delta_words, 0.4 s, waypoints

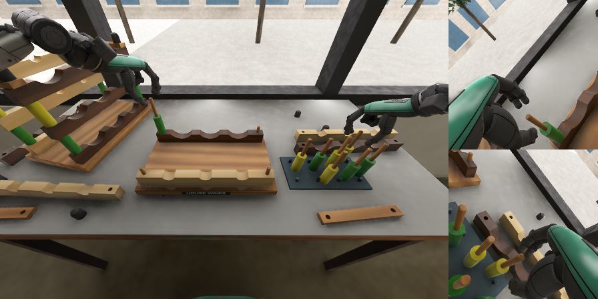R 407 310 364, 0 100 0, -43 0 90, 43, tips 15 17 124, 24 76 125, 6 76 125, -10 41 66, -22 39 59. L -222 221 440, 10 98 17, -43 19 -88, 40, tips 15 -19 124, 23 -74 125, 6 -75 125, -10 -40 61, -21 -39 55. Base. Head 0 30. Camera 1184, 0 71 70, 100 0 0

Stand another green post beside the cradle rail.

R down 1t500500499m500500500r500500500l500500500 L left 1 up 14 tipaway 0 open 1t500500500i500500500m500500501r500499505l500500504 B500500500 E500500
